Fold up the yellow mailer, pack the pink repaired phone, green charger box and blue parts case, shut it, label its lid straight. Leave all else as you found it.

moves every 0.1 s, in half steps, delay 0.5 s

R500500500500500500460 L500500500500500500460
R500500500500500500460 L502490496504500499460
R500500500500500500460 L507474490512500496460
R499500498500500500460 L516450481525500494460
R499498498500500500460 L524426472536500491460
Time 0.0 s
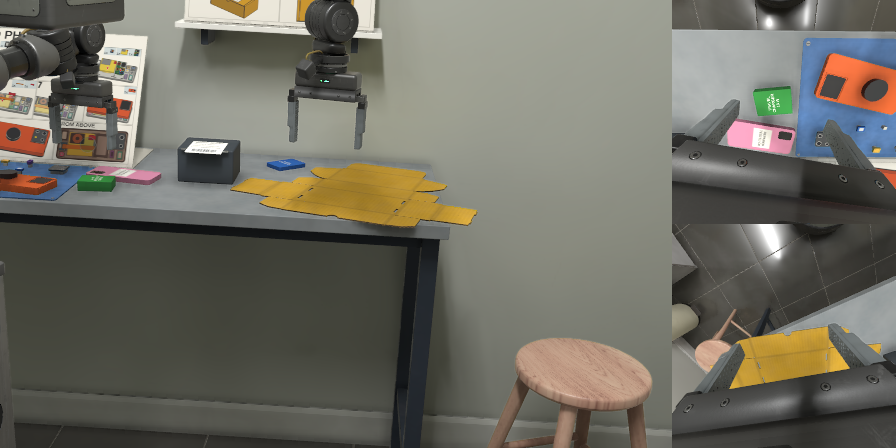C518 R500582624500600500403500525110e524487574 L379598665500600500403500525110e345557596

R499498498500500500460 L528412467543500491469
R500498500500500500460 L527408465543500491500
R500500500500500500460 L523424471536500491500
R500500500500500500467 L518444477525500494500
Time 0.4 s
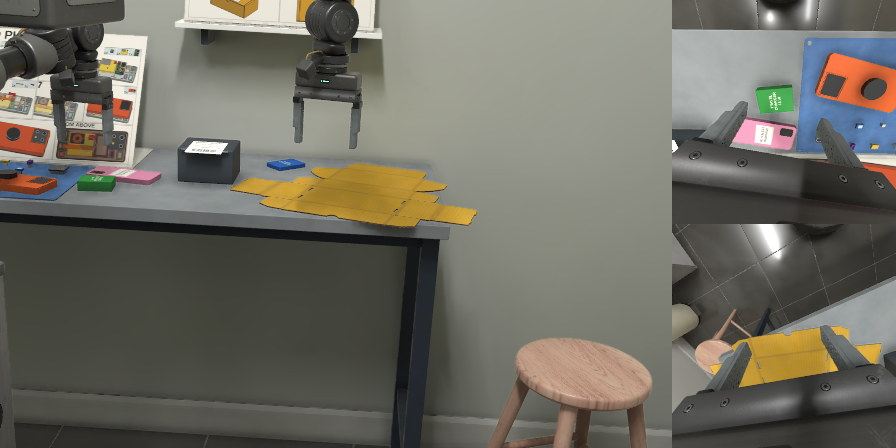C518 R500582624500600500403500525083e524487574 L380595664501600505403500525084e345558595

L510468487515500496500
L505484496506500498500
hold
hold
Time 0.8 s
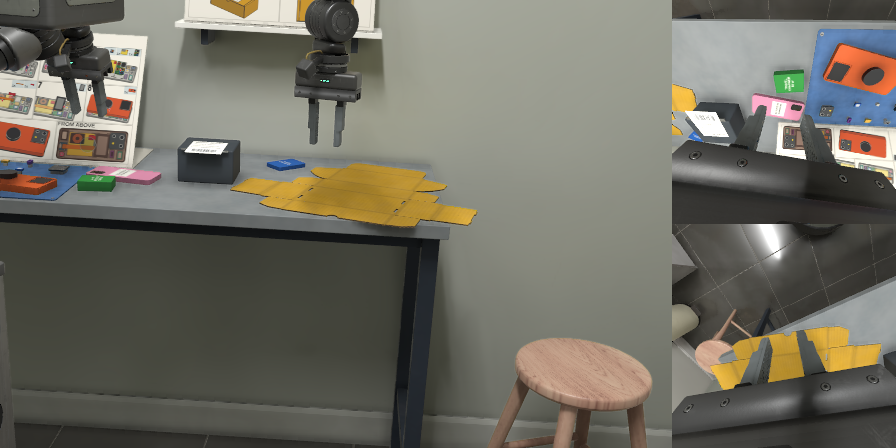C518 R500581624500600500403500525026e524487575 L385578658508594532403500525046e337563588

hold
hold
L506496501504502499500
L519482508512508499500
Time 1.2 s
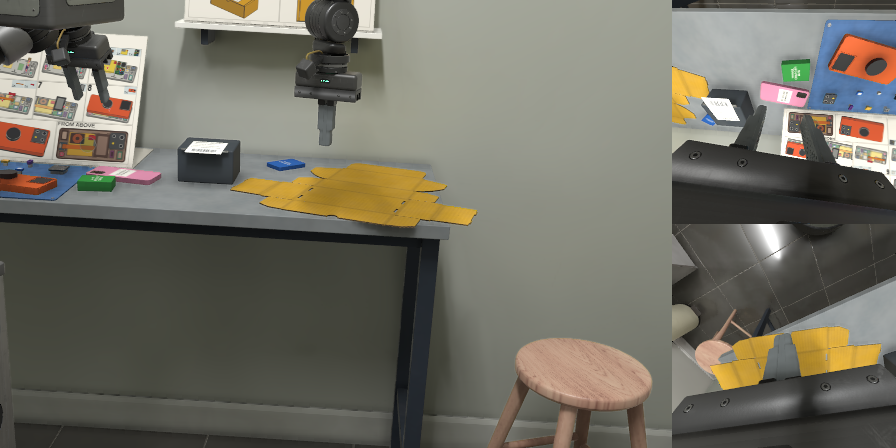C518 R500582624500600500403500525000e524487574 L387572656510591541403500525046e332564589

L539464516523516498500
L562446516533524498500
L583432511541532495500
L605420497548542491500
L620420473552552489500
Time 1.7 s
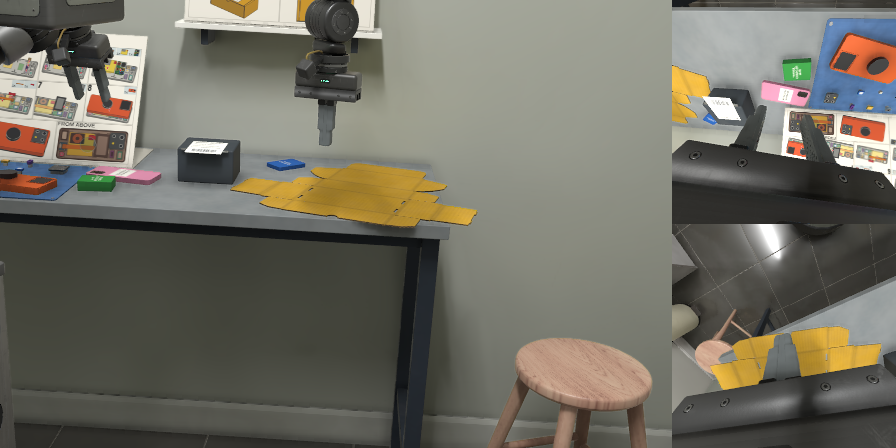C518 R500582624500600500403500525000e524487574 L388572656511590542403500525046e333564589

L629428442550562487500
L626448409543572488500e476462555
L613478374534580492500e474460552
L590514343524586499500e469454553
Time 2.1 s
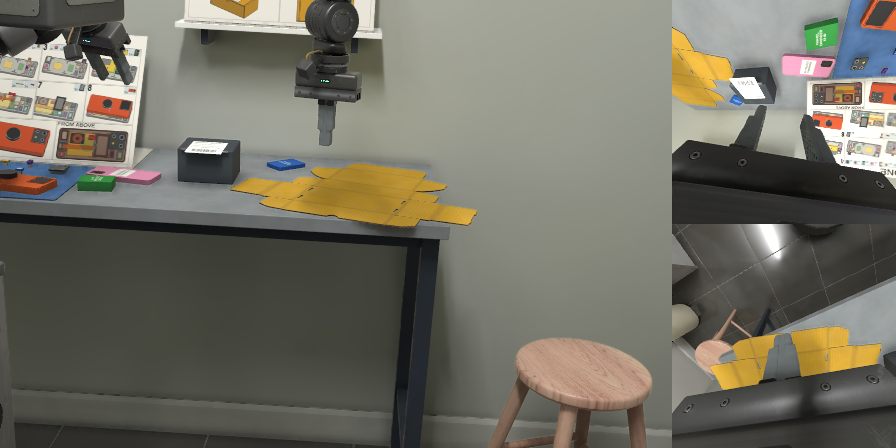C518 R500582624500600500403500525000e524487574 L401561658522578559409495541046e331561595

L552550325512588506500e462448553
L510580318501586514500e458446551
L463602326491578524500e457440549
L424612340484570532500e459436548
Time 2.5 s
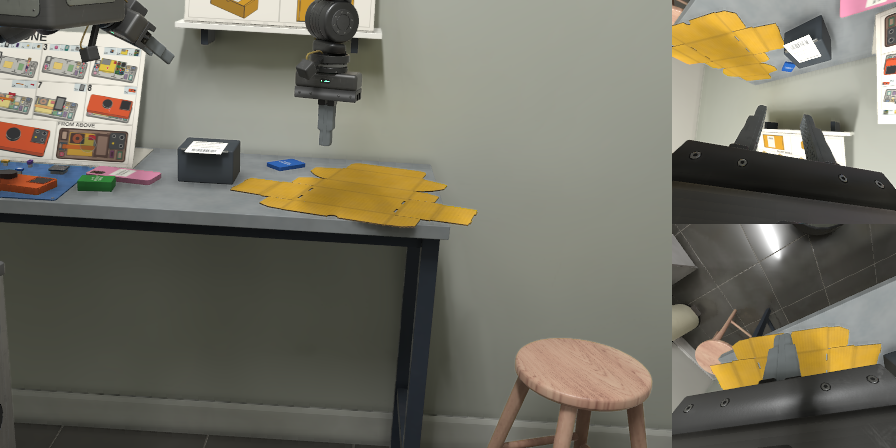C518 R500582624500600500403500525000e524487574 L425548646554554564432482572046e326553608

L396612360479560536500e461438544
L381600387477550539500e466444538
L378582409479540538500e473450530
L390562432481530534500e478458524
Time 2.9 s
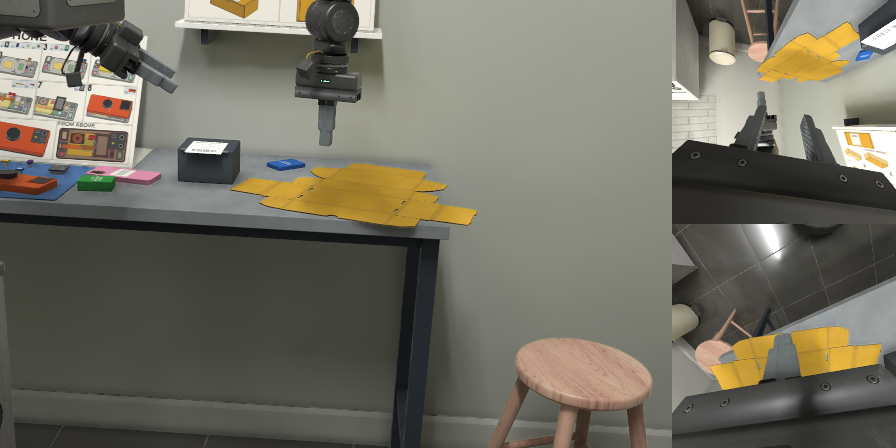C518 R500582624500600500403500525000e524487574 L432558612579554530482474595046e319543618

L413546450485520526500e485470516
L444526472490512517500e491480512
L472512486
hold
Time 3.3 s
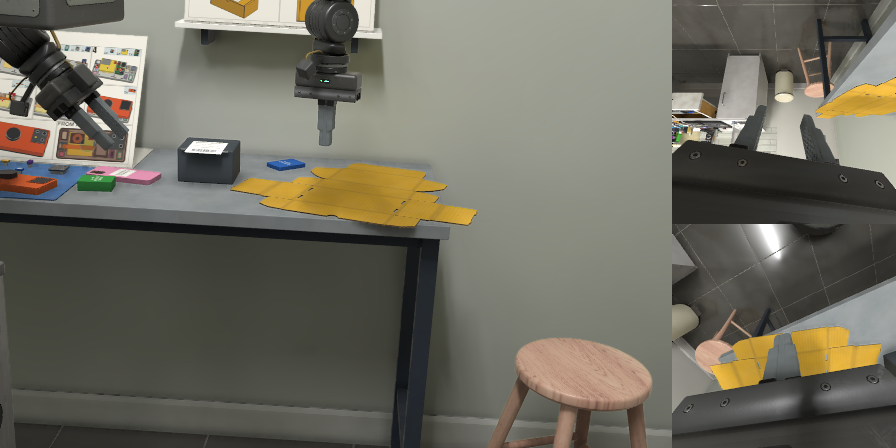C518 R500581624500600500403500525000e524487574 L412578587568573494523487596046e311532626

hold
hold
hold
R496502501500496500500
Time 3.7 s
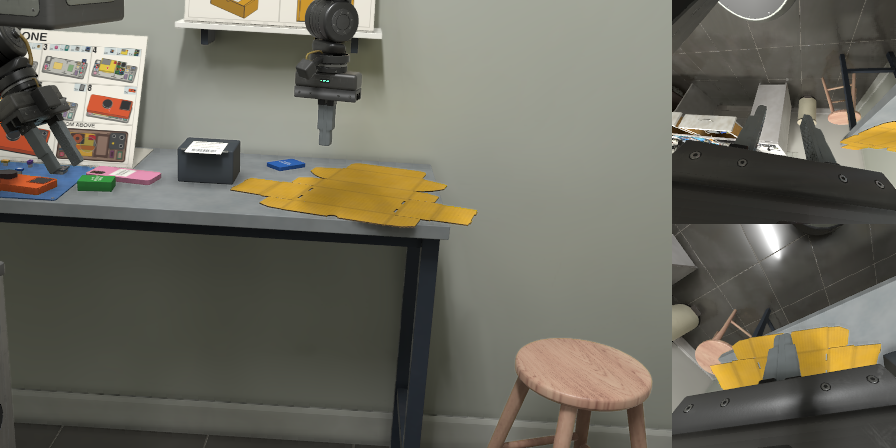C518 R500582624500600500403500525000e524487574 L397586579554582480536499593046e307526629

R493504500501490502500
R484506499502482503500
R479508498502474506500
R470512497503466508500
R466514498503458508500e499522496
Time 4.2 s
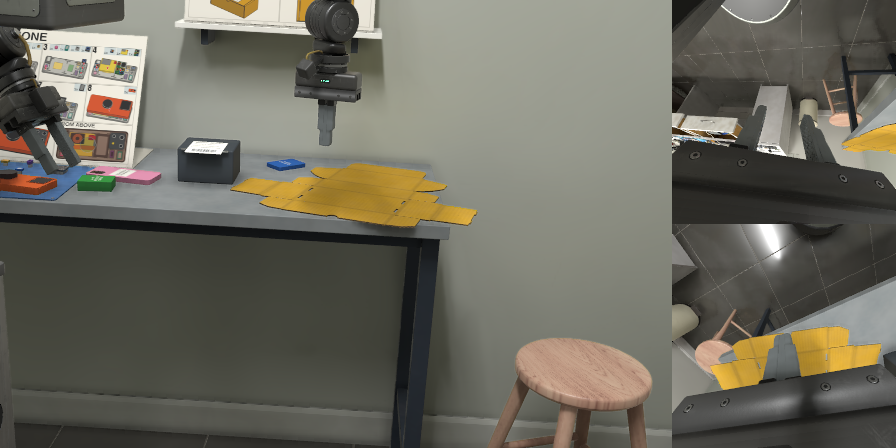C518 R500582624500600500403500525000e524487574 L396587579554582479536500593046e307526630

R458516497506450508500
R452518496508442511500
R448520494511436512500e503522490
R444520492514430512500e503530488
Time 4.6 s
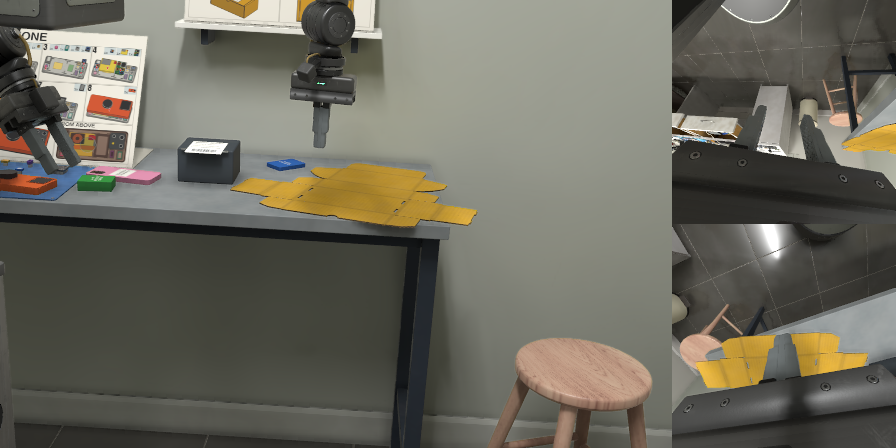C518 R497583624497600501401497511000e524488574 L396587579554582479536500593046e307526630

R438518491517426512500e500534490
R434514492518424514500e498532491
R430514490520420513500e498532491
R430512490524418512500e499534488
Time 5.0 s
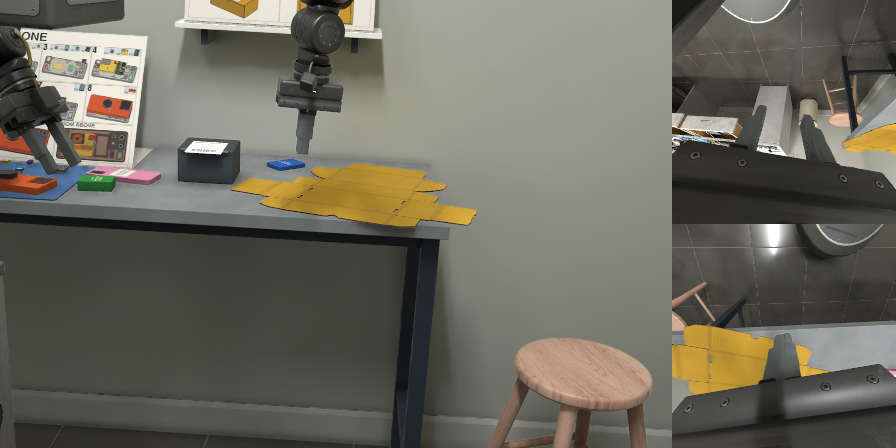C518 R488586623490599503403491476000e523492574 L396587579554582479536500593046e307526630

R429510488530416513500e501534484
R430506487532418513500e501532484
R432504486534420512500e499532486
R432500486537420510500e498534484
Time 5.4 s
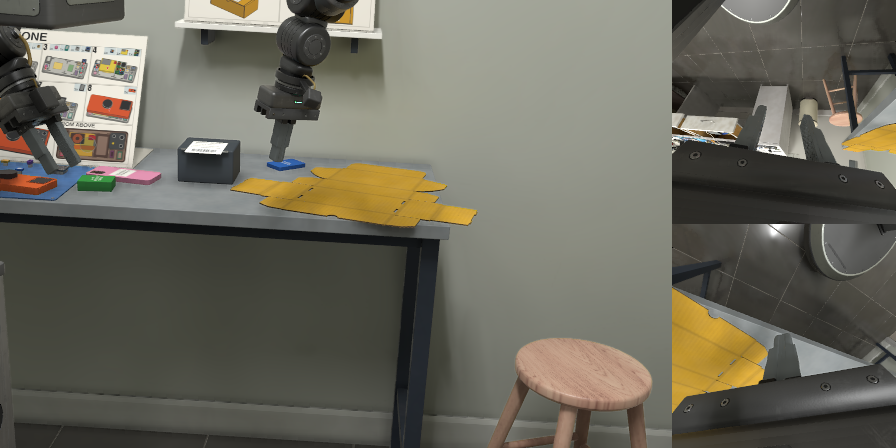C518 R476590622479598506428489431000e523498572 L397587579554582479536500593046e307526630

R433496487539422509500e498532484
R435494486540426510500e498530484
R440492487539432509500e500528483
R446492485540438507500e498530481
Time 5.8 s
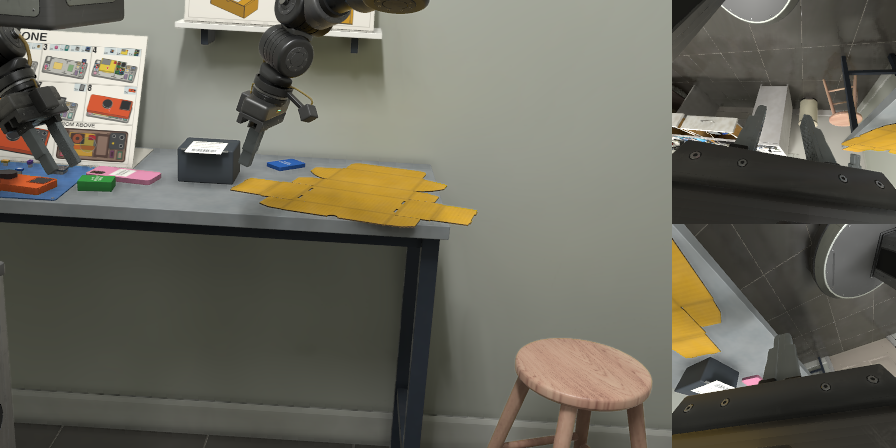C518 R462592620467594510476502403000e523504570 L396587579554582479536500593046e307526630

R449488488539442506500e500526483
R456488488538448504500e498524484
R458488491536452505500e499520486
R466490491532458503500e499518486
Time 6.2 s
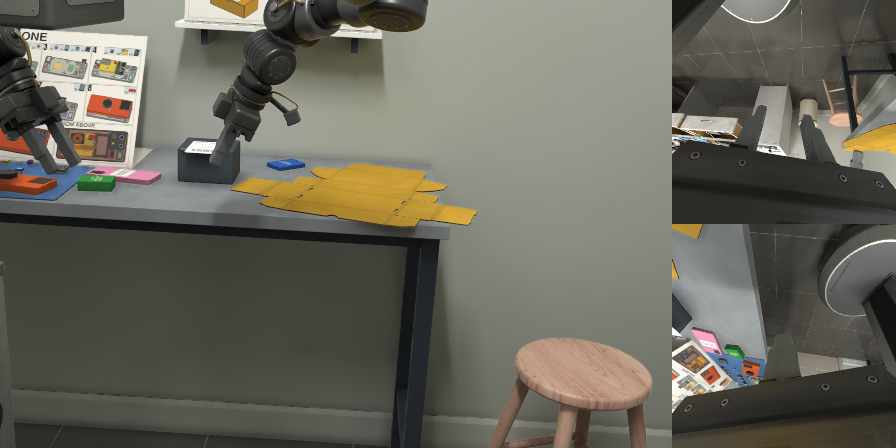C518 R449591617455588514526528407000e523510567 L396587579554582479536500593046e307526630

R470488493530466503500e499516488
R475490493524472502500e500514490
R481492494520478503500
R488494497514484502500
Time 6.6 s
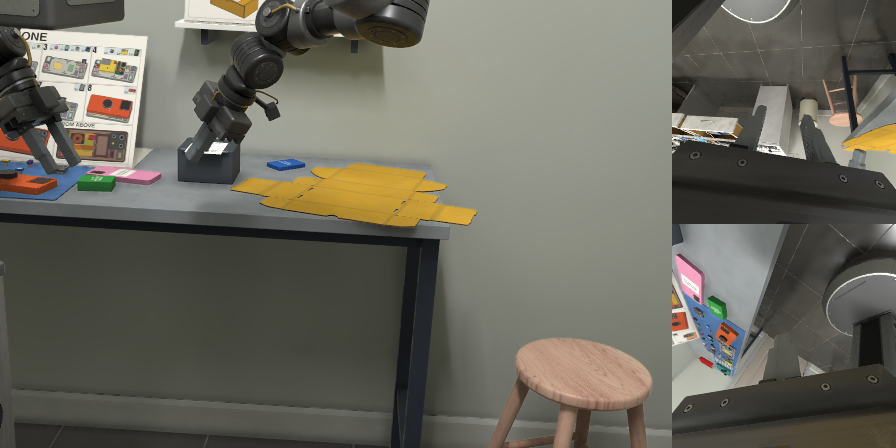C518 R440589615447583518556550434000e522515564 L396587579554582479536500593046e307526630

R490496497510490500500
R494498499506494501500
hold
hold
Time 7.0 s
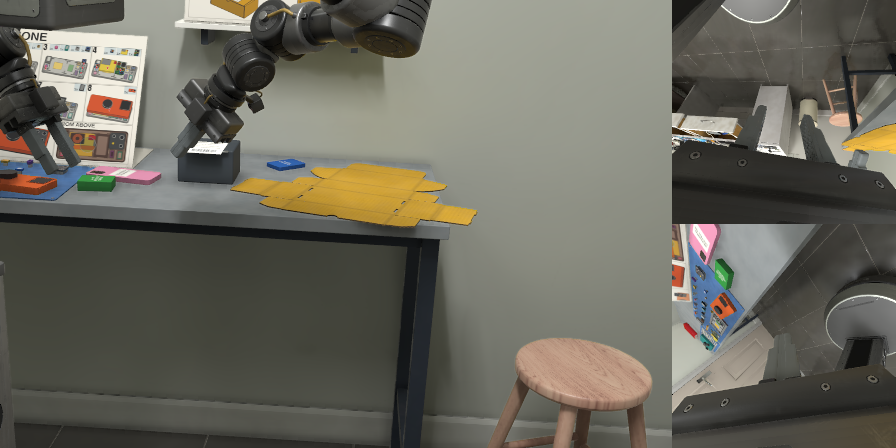C518 R434587614441578520567561459000e522519562 L396587579554582479536500593046e307526630

hold
B500500498
B500500493
B500500484
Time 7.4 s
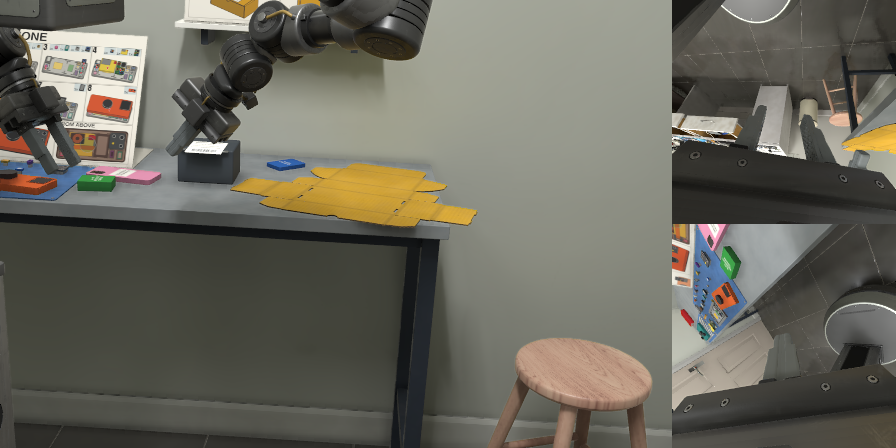C518 R432586613439577521570564468000e522519561 L396587579554582479536500593046e307526630

R502500499 B500500476
R503500498 B500500468
B500500461
L502500499 B500500453
B500500447
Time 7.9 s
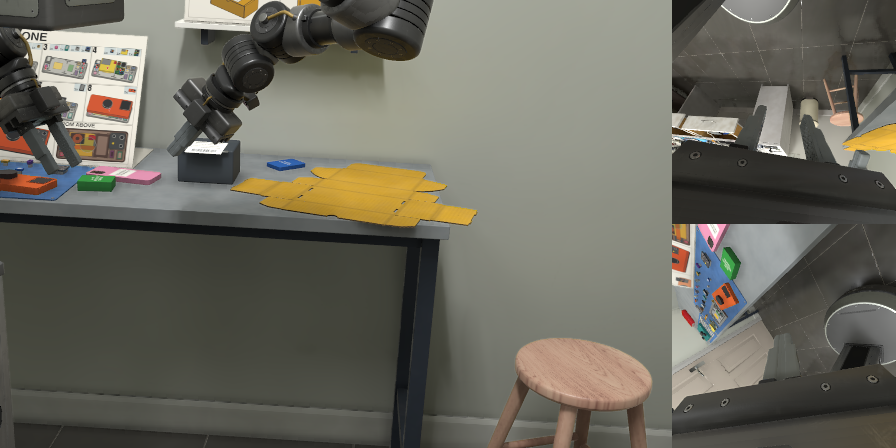C518 R433586613439576521569564467000e522520560 L397587579553582479537500593046e308526630

B500500441
R502500499 B500500435
R502500499500502500500 B500500430
B500500425
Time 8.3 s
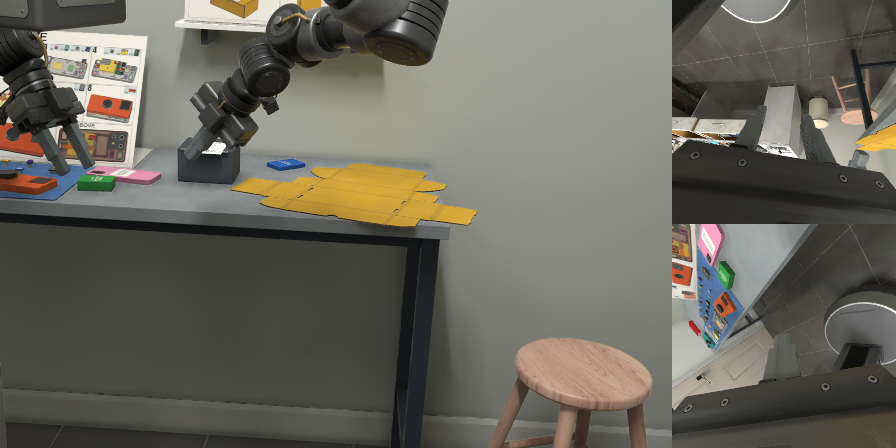C518 R443586607442576527565564460000e526519548 L403587577551582473546500589046e318526636

B500500423
B500500419
B500500415
B500500413
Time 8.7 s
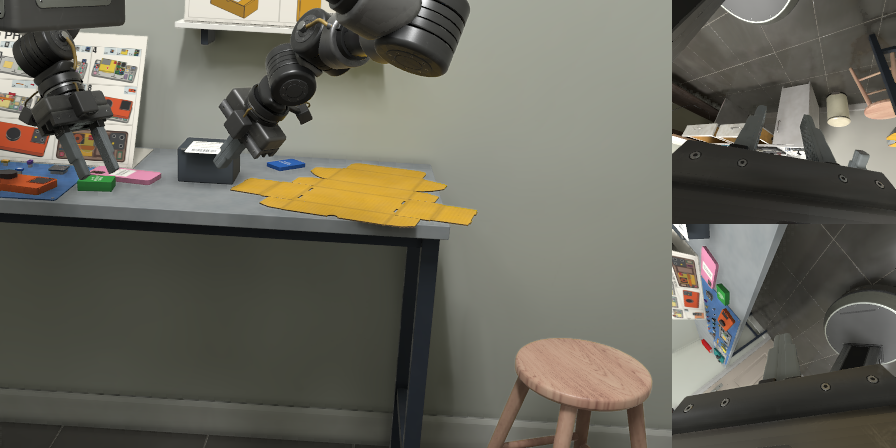C518 R458586595447576537557564449000e529519523 L414587572546582465561500579046e339526645

R500500497 B500500412
B500500411
B500500412
B500500414
